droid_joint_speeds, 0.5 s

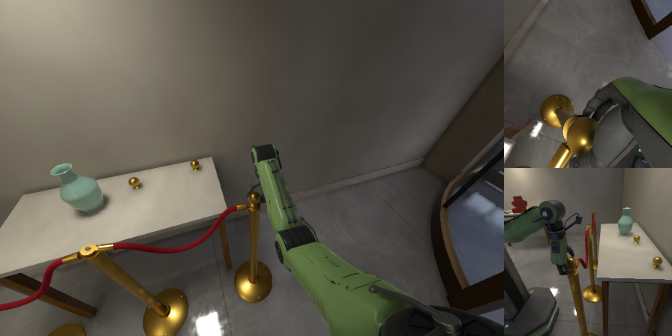R joints 40 4 71 -111 94, 603 -178 942, 6 56 -83, -9 -82 -56, 58, tips 15 9 125, 24 83 125, 6 83 125, -10 41 62. Torso joints 785. Base. Camera 130 -24 1547, 71 -21 -67, -28 -96 0

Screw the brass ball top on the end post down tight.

[0.29, -0.02, -0.55, 0.27, -2.08, 0.40, 0.000, 0.002, 0.000, 0.000, 0.000, 0.000, 0.000, 0.000, 0.000, 0.001, 0.000, 0.002, 0.000, 0.000, 0.000, 0.000]
